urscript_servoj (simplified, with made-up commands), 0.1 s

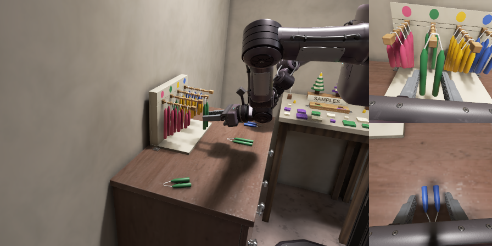R joints 36 74 -67 130 -43 -47 -66, 416 -234 53, 51 4 -86, 8 -100 0, 53. L joints 91 14 -133 105 -18 -84 -31, 561 34 120, 97 0 -25, 0 -100 0, 39. Torso joints 790. Base. Camera 301 953 501, 33 -86 -40, -93 -37 3
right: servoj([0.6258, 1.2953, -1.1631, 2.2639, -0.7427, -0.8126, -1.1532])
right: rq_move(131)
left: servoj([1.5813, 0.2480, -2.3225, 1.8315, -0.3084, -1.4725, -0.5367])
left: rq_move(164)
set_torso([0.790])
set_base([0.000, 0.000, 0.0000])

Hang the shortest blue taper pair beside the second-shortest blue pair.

right: servoj([0.5775, 1.2729, -1.2074, 2.2076, -0.5961, -0.8249, -1.2733])
left: servoj([1.5987, 0.2415, -2.3227, 1.7852, -0.3082, -1.4155, -0.5367])
left: rq_move(254)
set_base([0.000, 0.000, -0.0003])
